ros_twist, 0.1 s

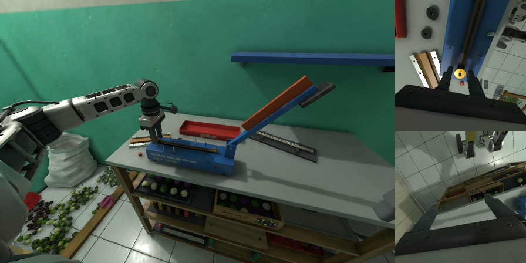R 319 -250 220, 0 0 -100, 0 100 0, 110. L 473 361 91, 0 0 -100, -99 -17 0, 34. Base. Camera 122 34 428, 77 32 -56, 38 -93 0

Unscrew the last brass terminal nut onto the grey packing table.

right_twist: {linear: {x: 0.000, y: 0.000, z: 0.000}, angular: {x: 0.00, y: 0.00, z: 0.00}}
right_gripper: {position: 0.110}
left_twist: {linear: {x: 0.000, y: 0.000, z: 0.000}, angular: {x: 0.00, y: 0.00, z: -2.10}}
left_gripper: {position: 0.034}
cmd_vel: {linear: {x: 0.000, y: 0.000}, angular: {z: 0.00}}
